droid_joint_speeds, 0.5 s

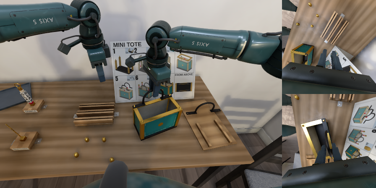R joints 94 32 -91 94 -86 90 -42, 479 -119 177, -1 0 -100, 97 24 -1, 21. L joints 106 16 -105 71 -72 86 -24, 541 70 223, 0 0 -100, 97 24 0, 17. Torso joints 390. Base. Head -9 43. Camera 111 -13 523, 72 -11 -69, -15 -99 0

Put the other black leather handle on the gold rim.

[0.12, 0.14, 0.08, 0.03, 0.11, 0.15, -0.04, 0.72, 0.00, 0.00, 0.00, 0.00, 0.00, 0.00, 0.00, 0.85, 0.000, 0.000, 0.000, 0.000, 0.00, 0.00]
